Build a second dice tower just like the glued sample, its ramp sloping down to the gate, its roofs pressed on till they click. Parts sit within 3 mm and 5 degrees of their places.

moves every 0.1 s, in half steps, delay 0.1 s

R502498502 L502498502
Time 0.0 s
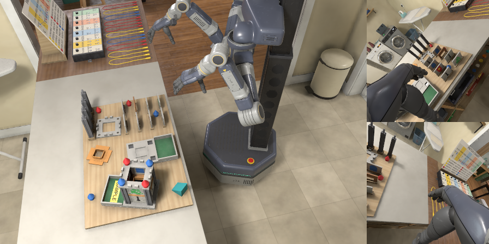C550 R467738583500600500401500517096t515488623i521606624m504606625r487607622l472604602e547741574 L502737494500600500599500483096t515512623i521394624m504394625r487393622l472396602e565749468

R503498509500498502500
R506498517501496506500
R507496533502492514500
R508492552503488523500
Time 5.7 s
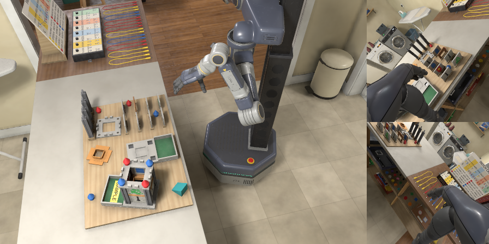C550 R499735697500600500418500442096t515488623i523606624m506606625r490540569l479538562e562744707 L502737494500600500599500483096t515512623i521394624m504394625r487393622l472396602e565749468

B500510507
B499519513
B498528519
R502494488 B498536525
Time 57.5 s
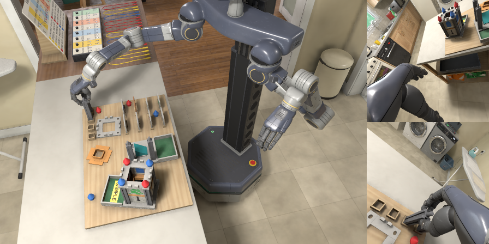C550 R375768510501600500402500479017t515528624i524559626m507560625r490540559l479539554e433733586 L574737430500600500574500567096t515512623i521394624m504394625r487393622l472396602e633749464

R502478502t502514497r500501497l500500498
R502464500e494476497
R506454499
R521454493r499501499l500501499
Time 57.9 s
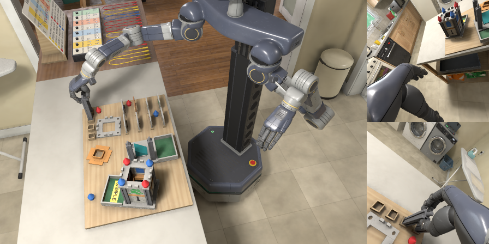C550 R375761510500600500402500479017t515528625i524559626m507560625r490541557l479539552e432729586 L574737430500600500574500567096t515512623i521394624m504394625r487393622l472396602e633749464

R546458479502500502500
R568464466503500505500
R585468456503500505500r500502499l500501499e496482475
R594472453503500505500e495478465
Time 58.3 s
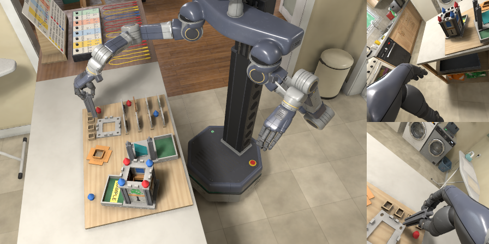C550 R389753503498600501402498479017t515528625i524559626m507560625r490542556l478541551e431726582 L574737430500600500574500567096t515512623i521394624m504394625r487393622l472396602e633749464

R596476454e497482455
R596480452504500503500e500488449
R596482452503500505500e501486437
R596484452503500505500e504482436
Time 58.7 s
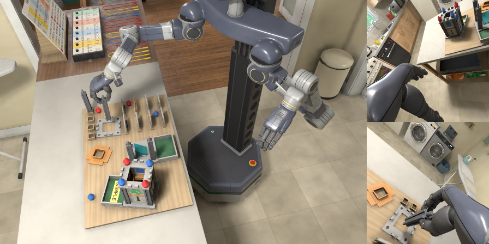C550 R412749491493600504402494479016t515528625i524559626m507560625r490543556l478541551e431722571 L574737430500600500574500567096t515512623i521394624m504394625r487393622l472396602e633749464

R596486452504500503500e509482427
R598486452504500503500e511456427
R598490454503498505500e516436434
R596494454503498505500e525428431
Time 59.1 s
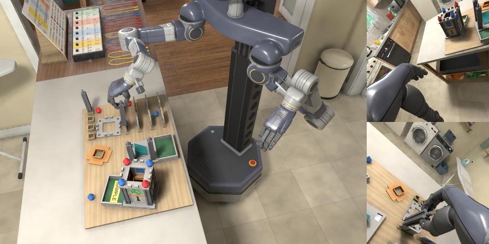C550 R434746480490599506403492478016t515528625i524559626m507560625r490543556l478541551e434713556 L574737430500600500574500567096t515512623i521394624m504394625r487393622l472396602e633749464

R596502454504500503500e535426426
R592510455503500505500e546432424
R585520458e549450429
R568532468502500502500e541476441
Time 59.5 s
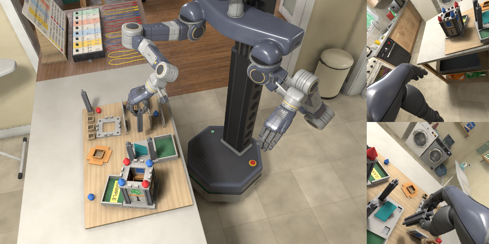C550 R451749471487599508403489478017t515528625i524559626m507560625r490543556l478541551e443699540 L574737430500600500574500567096t515512623i521394624m504394625r487393622l472396602e633749464

R543540482t503514496i498490496m499496498l500501500e531490458
R523538493e518498476
R508528499e508502489
R502516502e503504494
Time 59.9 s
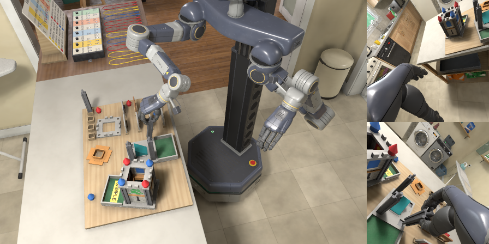C550 R458757468486599509403489478016t515528624i525559626m506560625r490543556l478542551e447698534 L574737430500600500574500567096t515512623i521394624m504394625r487393622l472396602e633749464

Re498506500
hold
hold
R496508501500502500500
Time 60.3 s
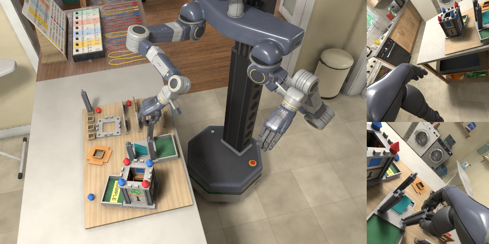C550 R458758468486599509403489478016t515528624i525559626m506560625r490543556l478542551e447698533 L574737430500600500574500567096t515512623i521394624m504394625r487393622l472396602e633749464

R494518501498506500500
R496520501
R498514502
R499508504
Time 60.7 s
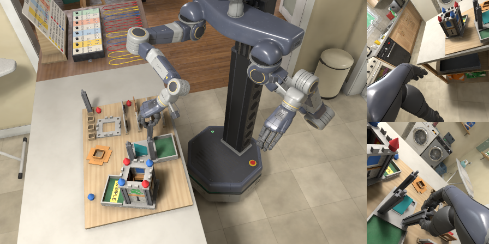C550 R457762467487599509403489480016t515528624i525559626m506560625r490543556l478542551e447701533 L574737430500600500574500567096t515512623i521394624m504394625r487393622l472396602e633749464

R499504504
R502502502
R504502501
R506500499m500497499
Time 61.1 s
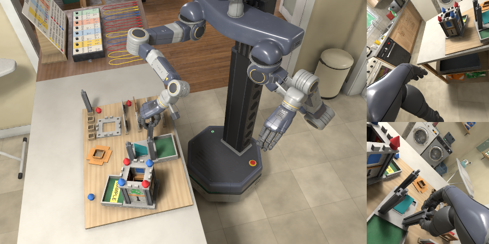C550 R457763467487599509403489480016t515528624i525559626m506560625r490543556l478542551e447702532 L574737430500600500574500567096t515512623i521394624m504394625r487393622l472396602e633749464

R504500501498500498500
R495500505497500493500
R486502512494500489500
hold
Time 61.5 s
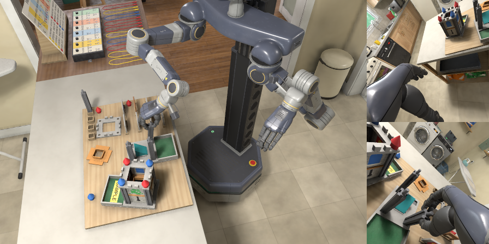C550 R456763468491599506402493480017t515528624i525559626m506560625r490543556l478542551e445702535 L574737430500600500574500567096t515512623i521394624m504394625r487393622l472396602e633749464

hold
R502498502
hold
R497498504498500498500
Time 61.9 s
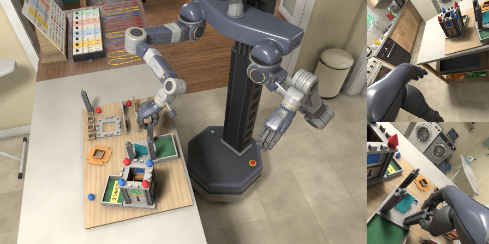C550 R456763468492600506402494480017t515528624i525559626m506560625r490543556l478542551e445703536 L574737430500600500574500567096t515512623i521394624m504394625r487393622l472396602e633749464

R491502509495500493500
R483506516490502486500e479504533
R481508517490502486500
R482508513492500489500t503514496i497489496
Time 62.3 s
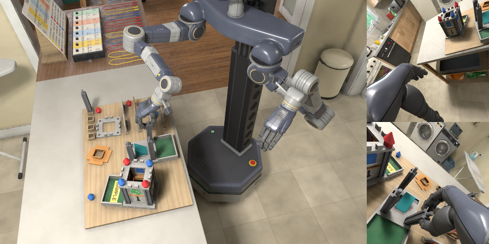C550 R453765470501600500402501481017t515528624i525559626m506560625r490543556l478542551e441703542 L574737430500600500574500567096t515512623i521394624m504394625r487393622l472396602e633749464

R491506507
Rt503511497i498492497m500498499
Rt501504499i500497499m500499500
Rt500499500i501501500m500501500
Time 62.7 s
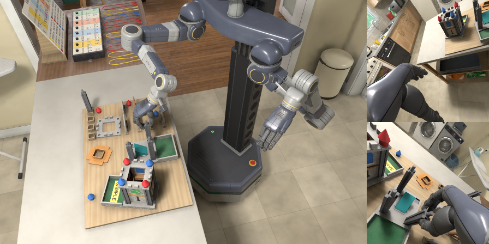C550 R452766470503600498402502481017t515527624i524559626m506560625r490543556l478542551e439704544 L574737430500600500574500567096t515512623i521394624m504394625r487393622l472396602e633749464

Rt500498500i501502500m500502500
Rt500497500i500503500m500504500
Rt500496500i500504500m500505500
Rt500494500i499510500m500509500r500498504l501498503
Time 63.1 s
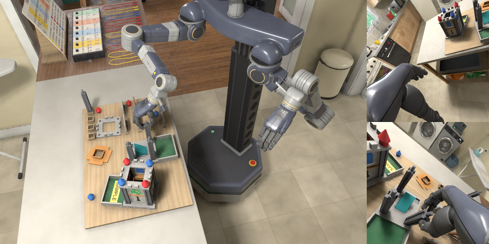C550 R452766470503600498402502481025t515524624i525563626m506565625r490543556l478542551e439704544 L574737430500600500574500567096t515512623i521394624m504394625r487393622l472396602e633749464

Rt500498500r500499503l500499503
R499500504m500504500r500498506l501498505
Rr500499504l500499503
Rr500500504
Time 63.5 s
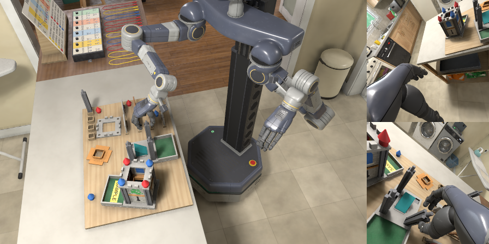C550 R452766470503600498402502481034t515522624i524571626m506571625r490541562l478540556e439704544 L574737430500600500574500567096t515512623i521394624m504394625r487393622l472396602e633749464

Rr500500502l500500502
Rr500500502
Rr500500502
Rr500500502l501500502
R502496502r500499501
R502486502r500499501
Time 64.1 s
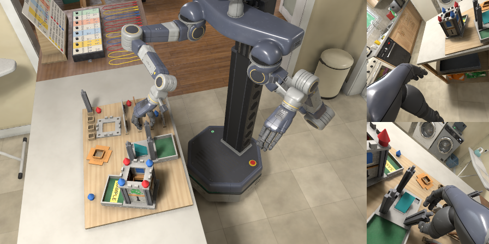C550 R452766470503600498402502481034t515522624i524571626m506571625r490541566l479540559e439704544 L574737430500600500574500567096t515512623i521394624m504394625r487393622l472396602e633749464

R500470502
R497448506
R490430511e502462514
R470432524e493462535
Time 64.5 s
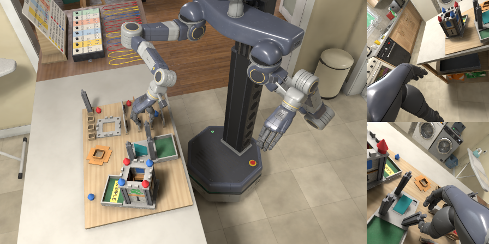C550 R451755471503600498402502481034t515522624i524571626m506571625r490540566l479540559e439699546 L574737430500600500574500567096t515512623i521394624m504394625r487393622l472396602e633749464

R448446539e484476554
R427468552500498500500e479486572
R414488560e477496584
R412498562e482502582
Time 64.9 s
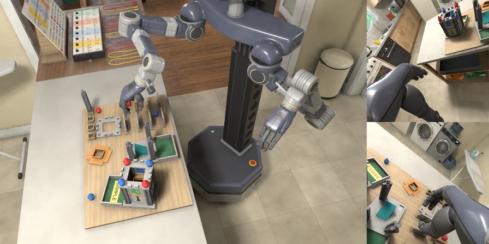C550 R433747483503600498402502480034t515522624i524571626m506571625r490540566l479540559e435696562 L574737430500600500574500567096t515512623i521394624m504394625r487393622l472396602e633749464

R412504562e486508579
R412506562502500502500e491508575
R412508562e491526573
R412508562500498502500e492544568
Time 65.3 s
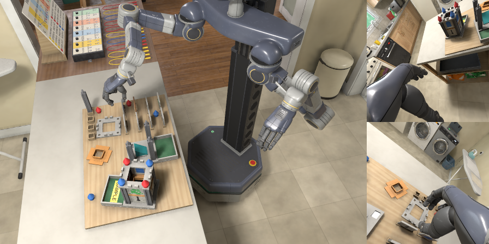C550 R416749494502600499402502480034t515522624i524571626m506571625r490540566l479540559e432699579 L574737430500600500574500567096t515512623i521394624m504394625r487393622l472396602e633749464

R412508562e497538562
R414508562e503518559
R414508562500500502500e506514554
R414508562e506516541
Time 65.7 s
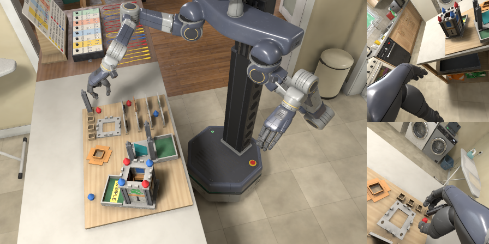C550 R394751509501600499402501479034t515522624i524571626m506571625r490540566l479540559e433704592 L574737430500600500574500567096t515512623i521394624m504394625r487393622l472396602e633749464

R414508560500500502500e507516537
R419510557500498502500e506514529
R426514551
R441518544502500502500
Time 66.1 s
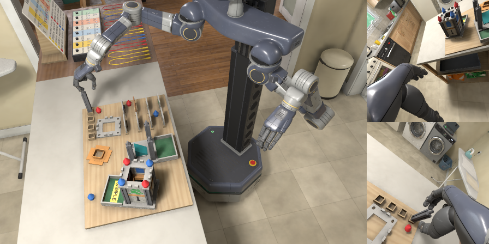C550 R378754519501600500402501478034t515522624i524571626m506571625r490540566l479540559e434708599 L574737430500600500574500567096t515512623i521394624m504394625r487393622l472396602e633749464

R457518532
R475518518500500502500
R491516509
R499508504
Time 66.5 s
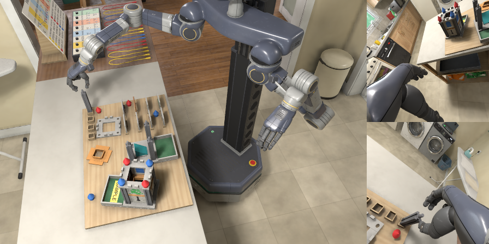C550 R372758524500600500402500478034t515522624i524571626m506571625r490540566l479540559e434712600 L574737430500600500574500567096t515512623i521394624m504394625r487393622l472396602e633749464

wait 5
R502498500
hold
hold
hold
